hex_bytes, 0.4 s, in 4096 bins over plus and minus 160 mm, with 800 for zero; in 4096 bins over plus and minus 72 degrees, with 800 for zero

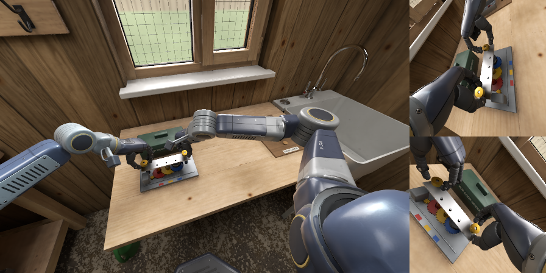R -81 458 387, 1 100 0, -62 1 78, 29, tips 13 25 123, 24 69 125, 6 68 124, -10 43 56, -22 42 51. L -238 457 333, -1 100 0, -64 -1 -77, 28, tips 17 -25 124, 24 -69 125, 5 -68 125, -10 -41 57, -22 -41 51. Base. Head -18 43. Camera 545, 0 69 72, 100 0 0

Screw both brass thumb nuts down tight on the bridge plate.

7F98098047FB801418A2C80D8028078008008008007FB80C8017E58478087E78427FD800806800804468A3080080080080080080080A7FE7FF8008008337F9800833800800800800800
